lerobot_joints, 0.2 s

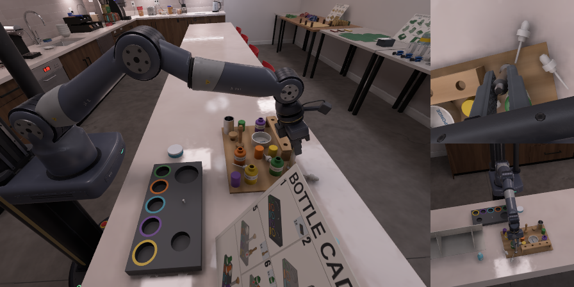R joints 4 69 31 2 61 -7, 790 -48 104, 34 1 -94, 3 -100 0, 15. Torso joints 565. Base. Camera 527 -490 508, 2 77 -63, 100 -6 -4
{"j1.pos": 4.4, "j2.pos": 68.7, "j3.pos": 30.7, "j4.pos": 2.3, "j5.pos": 60.8, "j6.pos": -6.8, "grip.pos": 14, "t1.pos": 564.6, "forward.pos": 0.0, "left.pos": 0.0, "turn_left.pos": 0.0}

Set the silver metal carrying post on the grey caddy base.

{"j1.pos": 4.3, "j2.pos": 67.9, "j3.pos": 30.0, "j4.pos": 2.2, "j5.pos": 62.3, "j6.pos": -6.7, "grip.pos": 0, "t1.pos": 564.7, "forward.pos": 0.0, "left.pos": 0.0, "turn_left.pos": 0.0}
